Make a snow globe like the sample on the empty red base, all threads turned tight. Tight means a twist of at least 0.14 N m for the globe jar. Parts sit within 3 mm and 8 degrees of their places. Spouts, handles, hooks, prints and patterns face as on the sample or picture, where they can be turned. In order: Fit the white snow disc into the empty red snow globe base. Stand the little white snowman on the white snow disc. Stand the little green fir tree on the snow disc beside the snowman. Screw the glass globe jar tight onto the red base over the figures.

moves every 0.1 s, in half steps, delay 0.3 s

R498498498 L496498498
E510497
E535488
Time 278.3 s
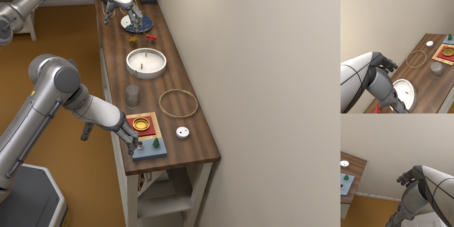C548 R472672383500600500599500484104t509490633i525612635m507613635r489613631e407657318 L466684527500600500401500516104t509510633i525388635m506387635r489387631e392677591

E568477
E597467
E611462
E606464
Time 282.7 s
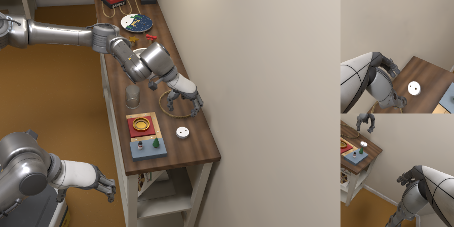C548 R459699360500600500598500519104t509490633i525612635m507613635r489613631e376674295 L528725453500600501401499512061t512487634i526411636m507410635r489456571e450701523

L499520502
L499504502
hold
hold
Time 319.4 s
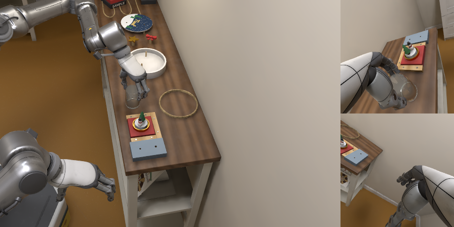C548 R459698360500600500598500519104t509490633i525612635m507613635r489613631e377674295 L480731488500600500419500559060t512487634i525412635m507411635r489457571e413689579

Lt500501500i500505500m500505500
Lt500495500i500502500m500502500
Lt501487499i500504500m500504499r500499497
L497498501t502478497i499507499m500507498r500500497
Lt502478497i499508499m500508498r500500497
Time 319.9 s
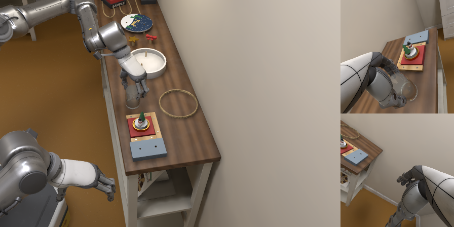C548 R459698360500600500598500519104t509490633i525612635m507613635r489613631e377674295 L480731488500600500419500559054t512487634i526417635m507417636r489457571e413689579

Lt502478496i499511498m500511497r500500497
Lt501479496i499512498r500500497
Lt501479496r500500497
Lt501479496r500499497
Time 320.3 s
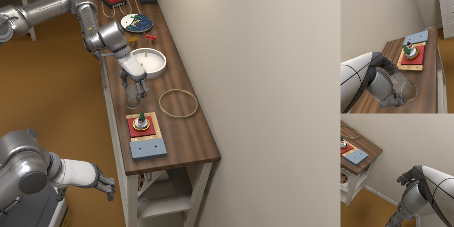C548 R459698360500600500598500519104t509490633i525612635m507613635r489613631e377674295 L480731488500600500419500559051t513483634i526416636m507416635r489457568e413689579

Lt501479496r500499497
Lt501479496r500499497
Lt501479496r500499497
Lt501479496
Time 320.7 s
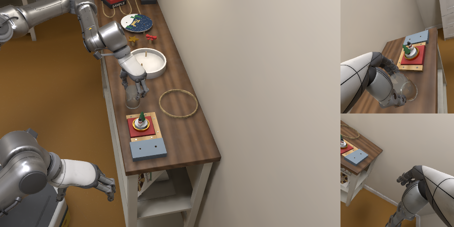C548 R459698360500600500598500519104t509490633i525612635m507613635r489613631e377674295 L480731488500600500419500559051t513483634i526417635m507416635r489456564e413689579

Lt501479496r500499498
Lt501479496r500499499
L497494501t501479496
L497484501500498500500t501479496
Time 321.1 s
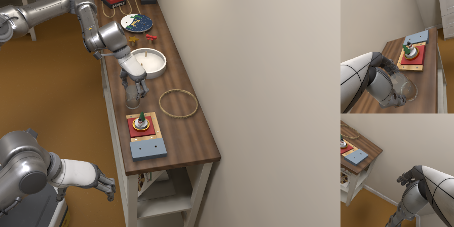C548 R459698360500600500598500519104t509490633i525612635m507613635r489613631e377674295 L480731488500600500419500559051t513483634i526417635m507416635r489454560e413689579

L498470499500492500500t501479497
L498458499500478500500t502479497
L499450497500462500500t502479496e524484484
L500444493500446500500t502478496e536486475
L502440489500432500500t502478496e556490457
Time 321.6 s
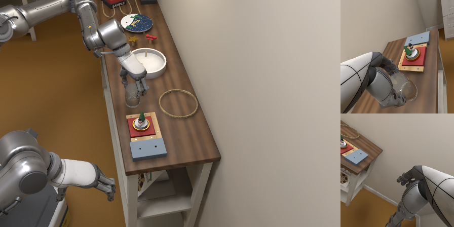C548 R459698360500600500598500519104t509490633i525612635m507613635r489613631e377674295 L480727488500600500416500555051t513483634i526417635m507416635r489454560e414687579

L502444485500426500500t502478496e569492439
L503448479503424499500t502479496e581482423
Re503500502 L506452471503422499500t502479496e581448415
L510462464502422501500t502479496e573418408
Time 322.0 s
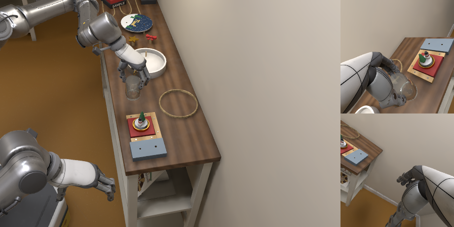C548 R459699360500600500598500519104t509490633i525612635m507613635r489613631e377674295 L481714486500600499400500507051t513483634i526417635m507417635r489454560e424684571

L513466459502420501500t502478497e564402403
L512476456502420501500t502479497e555404396
L513486452502422501500t502479496e543402393
L514492450501422498500t502478496e532400384
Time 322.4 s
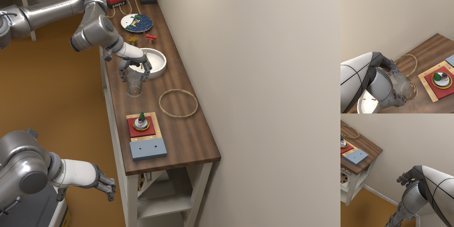C548 R459698360500600500598500518104t509490633i525612635m507613635r489613631e377673295 L483707480500600499410499456051t513483634i526417635m507417635r489454560e439669552

L515494448501424498500t502478496e522412381
L516494446500428500500t502479496e514424378
L515496448500436500500t502479496e507440386
L514498453501448498500t502479496e502458399
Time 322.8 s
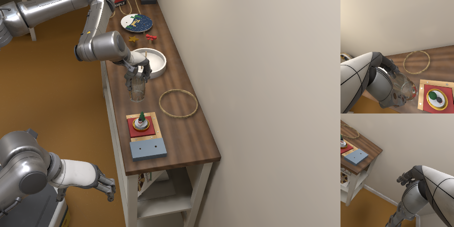C548 R459699360500600500598500518104t509490633i525612635m507613635r489613631e377673295 L486705469500600500451500413051t513483634i526417635m507416635r489454560e446648528

L511512467500466500500t502478496e500478426
L506526482498482499500t502478496e499488451
L501532494t502479496e498490468
L497532501t502479496e499494478
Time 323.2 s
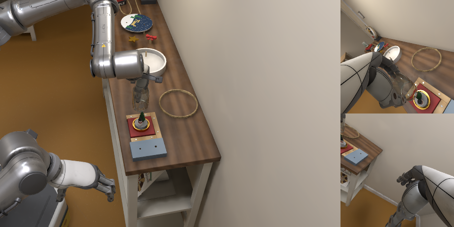C548 R459699360500600500598500518104t509490633i525612635m507613635r489613631e376673295 L490705458500600501493501400051t513483634i526417635m507417635r489454560e447638507

L496518502t502479496e501498487
Lt502478497
L499498502500500500500t502478497
Lt502479496
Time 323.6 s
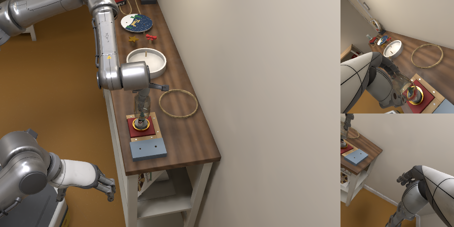C548 R459698360500600500598500519104t509490633i525612635m507613635r489613631e376673295 L490712456500600500498500400051t513483634i526417635m507417635r489454560e446635503

Lt502478496
Lt502478496
L496498502t502478496
L497502501t502479496
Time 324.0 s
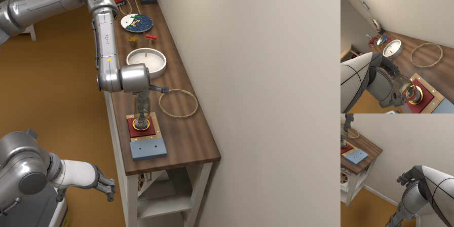C548 R459699360500600500598500519104t509490633i525612635m507613635r489613631e376673295 L490712456500600500498500400051t513483634i526417635m507416635r489454560e446635502

L500508500t502479496e500502488
L500514500t502479496e499498483
L499518502t502478496m499510498e500500484
L499520502t502478496e502502485
L499522502t502478496e502504485
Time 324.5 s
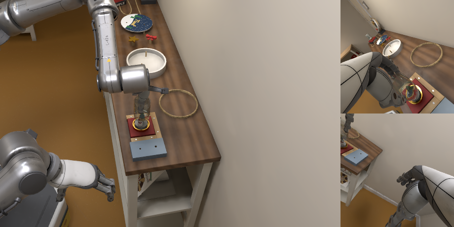C548 R459699360500600500598500519104t509490633i525612635m507613635r489613631e376673295 L490714456500600500498500400051t513483634i526417635m507417635r489454560e446635501

L499520502t502479496e500502484
L499516502t502479496e500502484
L499512502500500504500t502479496e501502479
L502510501502500508500t502479496e503508476
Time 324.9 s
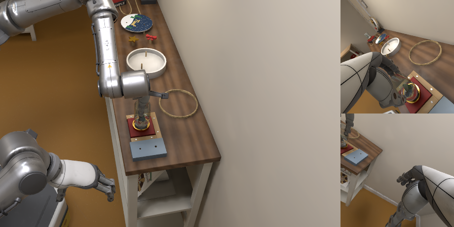C548 R459699360500600500598500519104t509490633i525612635m507613635r489613631e376673295 L491719456500600500498500400051t513483634i526417635m507417635r489454560e446634498

L504508500502500508500t502479496e504510474
L503508502502500508500t502478496e503508476
L505508503500500507500t502478496e502508480
L503508502t502478496
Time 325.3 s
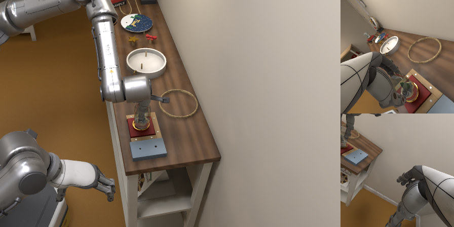C548 R458698360500600500598500519104t509490633i525612635m507613635r489613631e376673295 L491721455496600501498501400051t513484634i526417635m506417635r489454560e446634494

L500508504498500499500t502478496
L495506504499500495500t502477496
L493500503498500492500t502478496
L492498502496500491500t502478496
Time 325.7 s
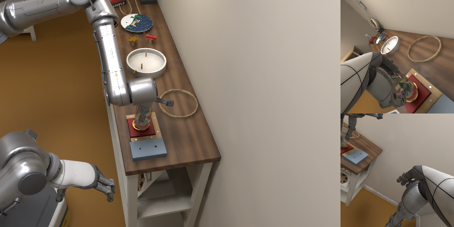C548 R458699360500600500598500519104t509490633i525612635m507613635r489613631e377673295 L492722455492600502498502400051t513484634i526417635m506417635r489454560e446635492

L491500504496500491500t502478496
L492502505t502478496
L495502501499500497500t502478496
Lt502478496
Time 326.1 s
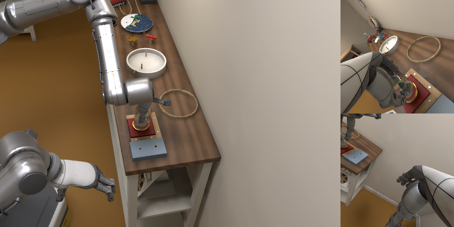C548 R458698360500600500598500519104t509490633i525612635m507613635r489613631e376673295 L491723456498600500498500400051t513484634i526417635m506417635r489454560e445633494

Lt501478496
L498500503t501478496
Lt501478496
L499500502500508500500t501479497i499510499
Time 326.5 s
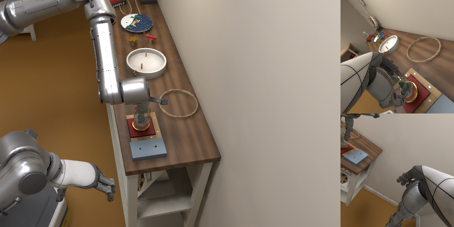C548 R458698360500600500598500519104t509490633i525612635m507613635r489613631e376673295 L491724456500600500498500400051t513484634i526417635m506417635r489454560e445633494

L497500501500524500500t501480497m500508499
L497500501498548499500t501481497
L497500501498576499500t501482497i499510498
L497500501498594499500t501482497e489482558
L495500501498600499500t501482497
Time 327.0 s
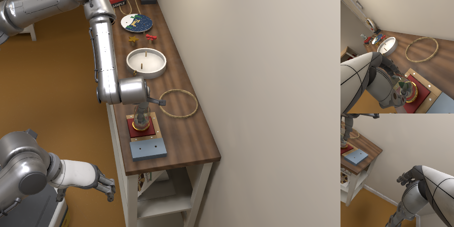C548 R459698360500600500598500519104t509490633i525612635m507613635r489613631e376673295 L490724456500600501485501401051t513483634i526417636m506416635r489454560e444631497

L493502503498600499500t501482497i499509499
L493502503498600499500t501482497e486508594
L493500503497598501500t501483498
L493500503499600502500t500483498e480520600
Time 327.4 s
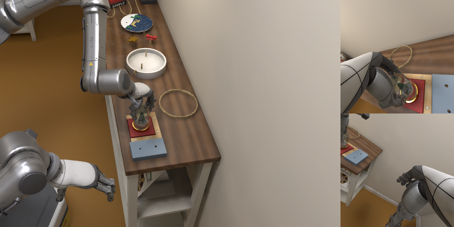C548 R458698360500600501598500519104t509490633i525612635m507613635r489613631e376673295 L490724456500600501419501442051t513483634i526417635m506416636r489454560e442628513

L495500504497600501500t500484498
L495500504497600501500t500483498e474520582
L496500507497600501500t500483498
L498502508499600502500t500483498e478484522
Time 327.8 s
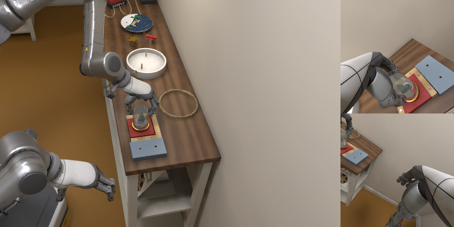C548 R459698360500600500598500519104t509490633i525612635m507613635r489613631e376673295 L489724456500600501400500504051t513483634i526416635m506416636r489454560e437631534

L499502506497582501500t500483497e485460482
L501500505497548501500t500484498
L501500505497526501500t500484498
L503500507500518500500t500484498e500466453
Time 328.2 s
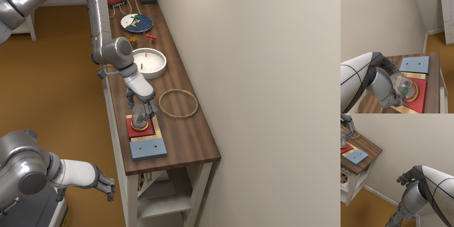C548 R458698360500600500598500518104t509490633i525612635m507613635r489613631e376673295 L488724456500600501430499571051t513483634i526416635m507416636r489454560e432628540

L505498508500518500500t500484498e502476462
L501500503500520500500t500483497e509508493
L496502502500520500500t500483497
L495500504500520500500t500483497e516556544
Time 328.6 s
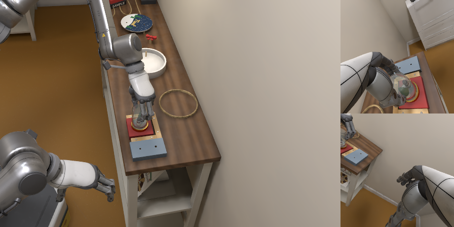C548 R458698360500600500598500519104t509490633i525612635m507613635r489613631e376673295 L489724457500600500448500586051t513483634i526416636m507416636r489454560e431620532

L497500505500520500500t500483498m501509498
L496500502503522499500t500484497
L498502503503542499500t500484497
L499502506500568500500t500484497e535604528
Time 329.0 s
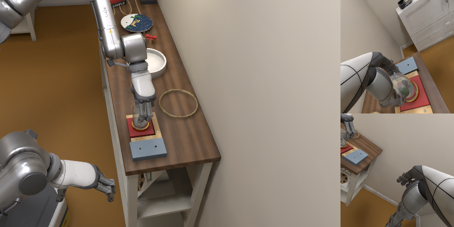C548 R459698360500600500598500519104t509490633i525612635m507613635r489613631e376673295 L489724457500600499460501592051t513483634i526416636m507416636r489454560e433629540

L499500509499584502500t500483498
L500500507499594502500t500484498
L503502507502598501500t500484498e552568440
L504502505502600501500t500484498
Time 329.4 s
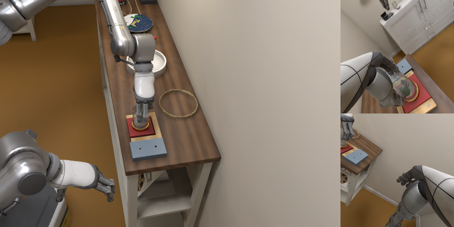C548 R458698360500600500598500518104t509490633i525612635m507613635r489613631e376673295 L489724457501600500498500600051t513483634i526416636m508416636r489454560e439647545

L504502505502602501500t499485497i498511498e548542403
L504504505503600499500t500485497
L505504503504600498500t500485497e535520390
L503502502504600498500t500484498i499510499e527510393
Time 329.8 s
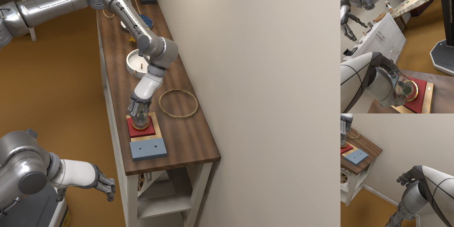C548 R458698360500600500598500519104t509490633i525612635m507613635r489613631e376673295 L489724457500600498566501575051t513482634i526416636m508415636r489454560e449659531

L503502502504592498500t500484498
L502500501505574499500t500484498e510504429
L501500503505550499500t500484498e504490446
L502500504504522498500t500484498
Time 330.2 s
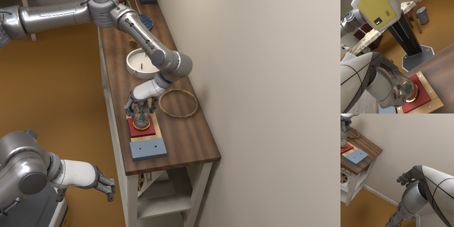C548 R459699360500600500598500519104t509490633i525612635m507613635r489613631e376673295 L490725457500600498600501509051t513483634i525416635m507416636r489454560e454662513

Lt500483498
L501500505501500498500t500484498
Lt500484498
L501500503t500483498
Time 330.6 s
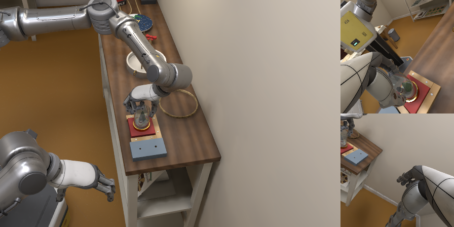C548 R458698360500600500598500519104t509490633i525612635m507613635r489613631e376673295 L490725457499600499598501479051t513483634i526416636m507416636r489454560e454661507

Lt500483498e504522498
Lt500484498e503532502
Lt500489498i499506499m500506498e504534500
L500500504501498498500t500497500i500502500m500502500
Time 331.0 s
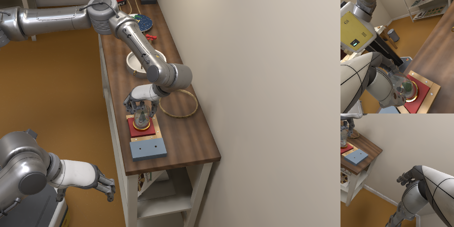C548 R458698360500600500598500519104t509490633i525612635m507613635r489613631e376673295 L490724457499600499598500479051t513483634i526416636m507416636r489454560e454662507

L500502504501496498500t500501500i500499500m500499500
L500500504501494498500
L500500504501488498500t500501500i500499500m500499500
L500500504500474500500i500499500m500499500
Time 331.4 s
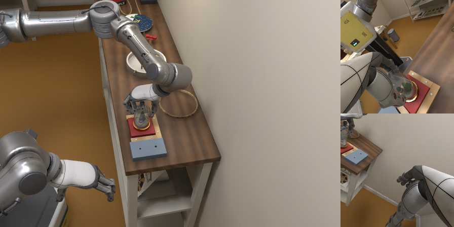C548 R458698360500600500598500519104t509490633i525612635m507613635r489613631e376673295 L490725457500600500598500480053t513484634i526415636m507415636r489454560e455666509

L498500503500456500500t499504500i500496500m500497500
L496498502500432500500i500496500m500496500e494498541
L495498504500412500500
L494498506498402499500t500501500i500499500m500499500r500501504e479488585
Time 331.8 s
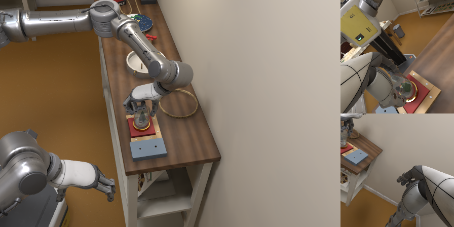C548 R459698360500600500598500519104t509490633i525612635m507613635r489613631e376673295 L491725457500600500600500499057t513486634i526413636m507412636r489454560e454666512

L492498505498400499500t500499500r500501506e471480592
L493496503498402499500r500501507e466476589
L495496501498402499500m499501500r500501506
L496496500498402499500r500501505e456460574
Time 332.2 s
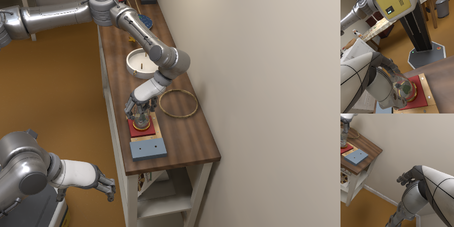C548 R459698360500600500598500519104t509490633i525612635m507613635r489613631e376673295 L490725458500600501571499571062t512488634i526410636m507410636r489455565e450663530

L496498500498404499500r500501504
L496498500497408498500r500501502
L496498500498412496500e463428520
L494496499499424497500
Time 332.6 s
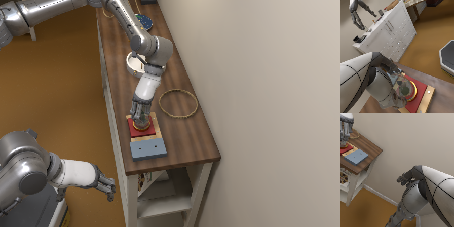C548 R459698360500600500598500519104t509490633i525612635m507613635r489613631e376673295 L489725458499600502514498599061t512488634i526410636m506410636r489456570e441654545

L495496497498436499500m500501499
L495498497498442499500e489458487
L494500499498438499500
L494500499499430497500
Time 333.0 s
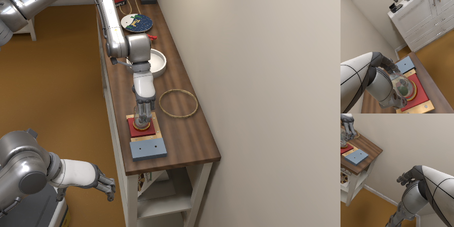C548 R458698360500600500598500519104t509490633i525612635m507613635r489613631e376673295 L489725457499600501457499590061t512488634i526410636m506410636r489457571e434639547

L498500499499420497500e517534499
L499498497498410499500
L500496496498404499500e533502445
L500498496501402498500m501502500
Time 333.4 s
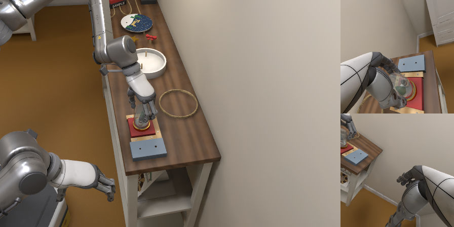C548 R459698360500600500598500519104t509490633i525612635m507613635r489613631e376673295 L489725457499600501413499549061t512488634i526410636m507410635r489457571e435641548

L499498497503402499500e536486408
L499500497502402501500m500501500
L500500500502402501500e529488396
L500498500503402499500
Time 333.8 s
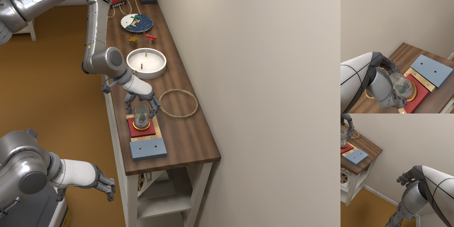C548 R459699360500600500598500518104t509490633i525612635m507613635r489613631e376673295 L489725456500600499401500486061t512488634i526410636m507410635r489457571e441640534

L499498502504402500500
L499498502503402502500e518508411
L499500502501406503500
L497498501501422503500m500499500e507504434
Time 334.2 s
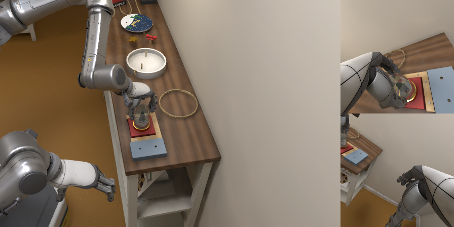C548 R459698360500600500598500519104t509490633i525612635m507613635r489613631e377673295 L490725456501600499436500423061t512488634i526410636m507411635r489457571e447639514

L496500502502444501500e498490441
L497496501502470501500
hold
Lm500501500
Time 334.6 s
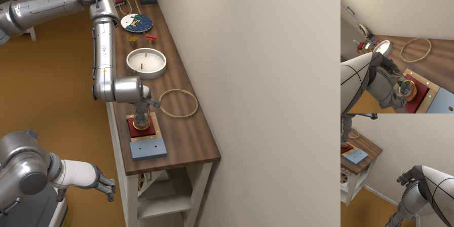C548 R459699360500600500598500519104t509490633i525612635m507613635r489613631e377673295 L491725456500600500492500400061t512488634i526410636m507410635r489457571e448639501

hold
hold
hold
L497500501500502500500t501497500i500504500m500504500
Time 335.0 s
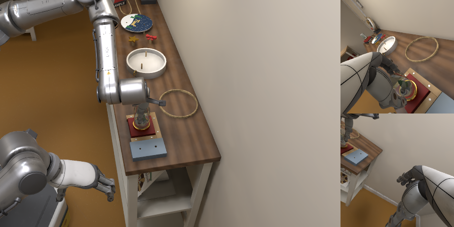C548 R459698360500600500598500519104t509490633i525612635m507613635r489613631e377673295 L491725456500600500493500400061t512488634i526410636m507410635r489457571e448638499

L497500501498504499500t501496500i500505500m500501500
L498498503498506499500t501496500m500501500
L498498503500506500500t501496500i500501500m500499500
L499498502500506500500t501496500m500499500
L499498502500508500500i500502500m500502500
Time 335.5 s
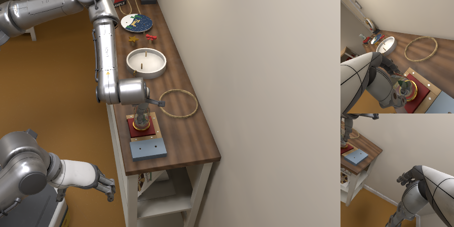C548 R459698360500600500598500519104t509490633i525612635m507613635r489613631e376673295 L490725456500600500491500400056t513484634i526414636m507411635r489457571e448638500

L496498502500520500500t500491499i499507499m500506499r500500498
L496498502500538500500t501484497i499511498m500509498r500500497
L496500502500568500500t501483497m500509499r500500497e494488538
L496498502498592499500t501481497i499512499m500509499r500500497
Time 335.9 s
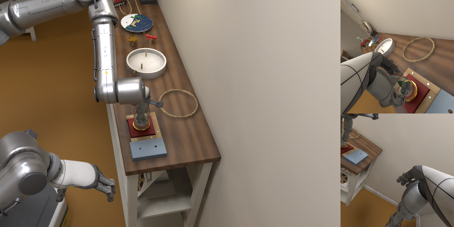C548 R459699360500600500598500519104t509490633i525612635m507613635r489613631e376673295 L490725456500600500482500402053t513483634i526414636m507412635r489457571e447638501

L495498501498602499500t501481497i499511499r500500497
L493500503498604499500t501481497r500500497e483502590
L493500503498604499500t501481496r500500497
L493500503497604501500t501481496r500499497e475516601
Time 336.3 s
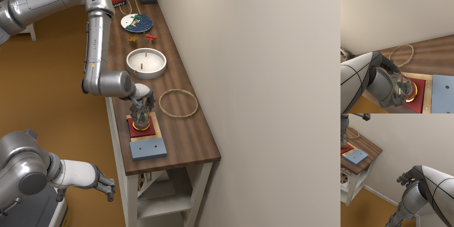C548 R458698360500600501598500519104t509490633i525612635m507613635r489613631e376673295 L490725456500600501428500431051t513482634i526416635m507414635r489457567e445635514

L495500504499604502500t501481497r500499497
L494500506497606501500t501481497e467520590
L496500507497606501500t501481497r500499498e467512576
L498500508497600501500t501481497e472500546
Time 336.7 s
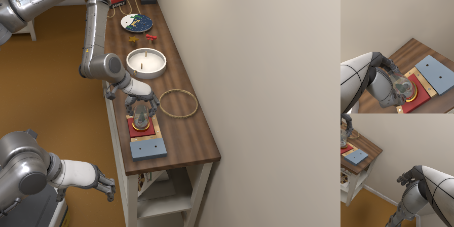C548 R459698360500600501598500519104t509490633i525612635m507613635r489613631e376673295 L489725456500600501400500503051t513482634i526415635m507414635r489456563e440637535

L499500506497576501500t501481497m500509498r500499499
L500500504497552501500t500481497r500498499
L500500504499542502500t500481497e496456467
L500500504499540502500t500481497e496444451
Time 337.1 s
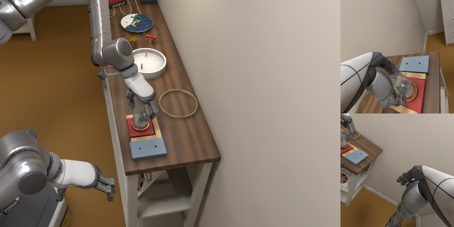C548 R458698360500600500598500518104t509490633i525612635m507613635r489613631e376673295 L489725456501600501426500568051t513482634i526415635m507414635r489455561e434637546

L501498505500538500500t500482496e502468462
L501500505501540498500t500481496
L498500503502548501500t500481496
L495498504502552501500t500481497
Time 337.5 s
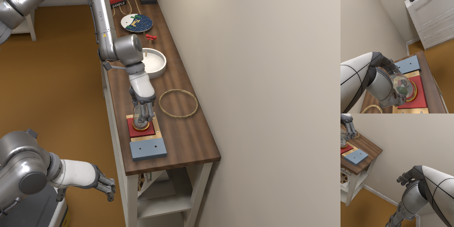C548 R458699360500600500598500519104t509490633i525612635m507613635r489613631e376673295 L489725457500600500451500587051t513482634i526415635m507414635r489453560e432629540

L497498505500556500500t500481497
L498500503500572500500t500481497
L500500504502590501500t500481497e547580468
L501500503501602503500t500481496
